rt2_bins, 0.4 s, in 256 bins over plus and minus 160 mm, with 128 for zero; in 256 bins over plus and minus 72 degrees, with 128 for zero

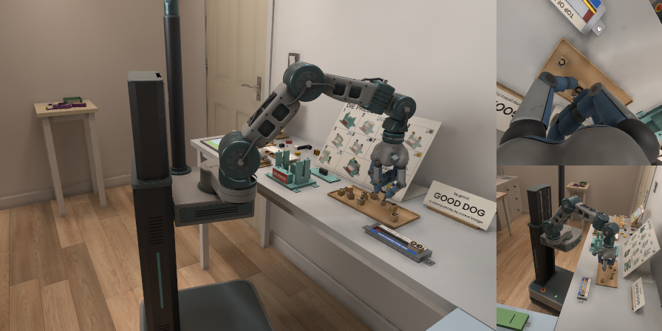R 518 -248 84, 1 0 -100, -20 98 0, 18, tips 0 -18 157, -23 0 94, 0 18 158, 16 0 122. Base. Camera -178 -1048 528, 28 89 -36, 96 -29 2

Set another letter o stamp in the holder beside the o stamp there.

0 112 78 128 128 128 74 251 128 128 128 128 128 128 128 128 128 128 128 128 128 128 128
